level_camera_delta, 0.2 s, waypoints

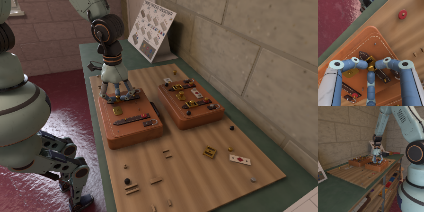R -141 423 564, 0 100 0, 73 0 68, 20, tips 0 -17 133, 16 9 133, -16 9 133. Base. Camera 503, 2 63 78, 100 -3 0

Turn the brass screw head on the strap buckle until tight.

R500500500499445501499t500500500i500500500m500500500 B500500500
